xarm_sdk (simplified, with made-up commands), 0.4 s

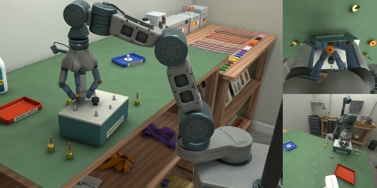R 566 166 1169, 0 0 -100, -84 -55 0, 28, tips 0 -23 158, 24 0 158, 0 24 157, -23 0 158. Base. Camera 151 1064 1653, 21 -87 -44, -97 -26 5
arm.set_servo_cartesian([566.1, 165.7, 1168.8, 179.9, 0.1, -56.8])
arm.set_gripper_position(146)
arm.move_thumb(0.0, -22.9, 157.9)
arm.move_index(23.8, 0.0, 157.7)
arm.move_middle(0.0, 23.6, 157.4)
arm.move_ring(-22.9, 0.0, 157.9)
base.move(0.0, 0.0, 0.0)

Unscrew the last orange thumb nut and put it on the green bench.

arm.set_servo_cartesian([565.4, 165.1, 1167.4, 179.8, 0.1, -16.2])
arm.set_gripper_position(41)
arm.move_thumb(0.0, -8.6, 151.4)
arm.move_index(3.0, 0.0, 147.1)
arm.move_middle(0.0, 3.6, 147.6)
arm.move_ring(-2.1, 0.0, 147.1)
